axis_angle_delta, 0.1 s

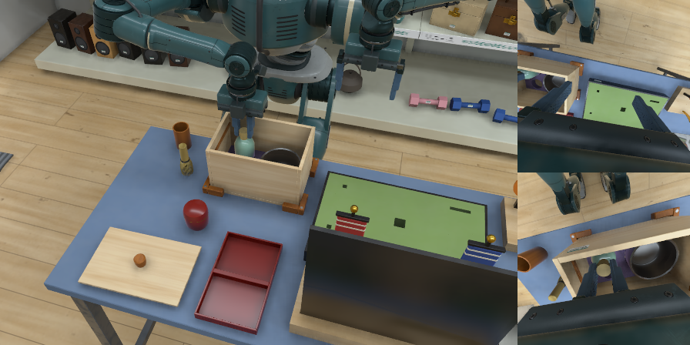R 351 19 883, 1 0 -100, -2 100 0, 23. L 280 291 1022, 0 0 -100, 0 100 0, 110. Base. Camera 1157 332 1666, -64 -22 -74, -31 95 -2

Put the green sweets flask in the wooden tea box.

right position: 0.0 -0.1 -0.7; gripper: 0.0
left position: 0.0 0.0 0.0
base: 0.0 0.0 0.0
